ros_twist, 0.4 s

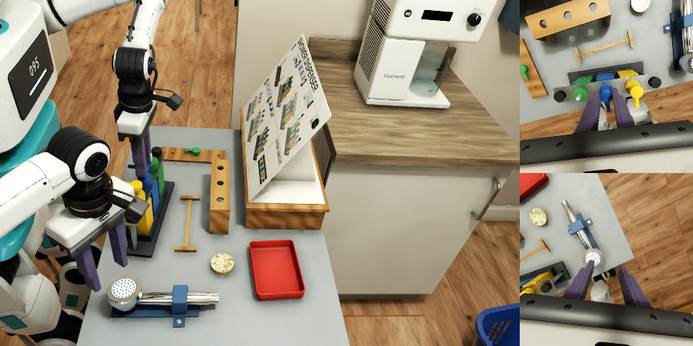R 315 -321 1013, 0 0 -100, -59 -81 0, 50. L 336 -16 990, 0 0 -100, -14 -99 0, 24. Base. Camera 482 -769 1638, 13 75 -65, 99 -8 10

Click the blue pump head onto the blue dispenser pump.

right_twist: {linear: {x: 0.000, y: 0.000, z: 0.000}, angular: {x: 0.00, y: 0.00, z: 0.00}}
right_gripper: {position: 0.050}
left_twist: {linear: {x: 0.000, y: 0.000, z: 0.000}, angular: {x: 0.00, y: 0.00, z: 0.00}}
left_gripper: {position: 0.036}
cmd_vel: {linear: {x: 0.000, y: 0.000}, angular: {z: 0.000}}
